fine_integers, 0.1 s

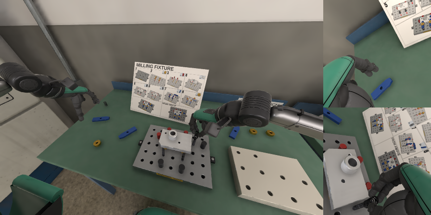R 410 -41 119, 0 -1 -100, 71 71 -1, 7, tips 15 36 124, 24 58 125, 6 58 124, -10 43 56, -22 42 51. L 384 425 171, 0 -1 -100, -99 -17 0, 95, tips 15 8 124, 23 -102 125, 6 -102 126, -10 -40 66, -22 -40 59. Base. Head 15 35. Camera 126 23 475, 73 21 -65, 26 -97 -2
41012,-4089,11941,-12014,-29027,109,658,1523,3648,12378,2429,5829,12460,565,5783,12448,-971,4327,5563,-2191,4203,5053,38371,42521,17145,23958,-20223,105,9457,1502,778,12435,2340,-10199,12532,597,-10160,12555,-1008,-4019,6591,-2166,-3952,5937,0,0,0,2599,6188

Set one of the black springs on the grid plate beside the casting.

40887,-3923,11629,-11927,-28819,65,0,1560,4862,11972,2285,5196,12227,555,5217,12181,-981,4350,5548,-2159,4205,5052,38381,42532,17136,23960,-20222,102,9462,1519,723,12489,2336,-10192,12534,594,-10178,12554,-1009,-4019,6542,-2125,-3956,5912,1,-16,1,2597,6188
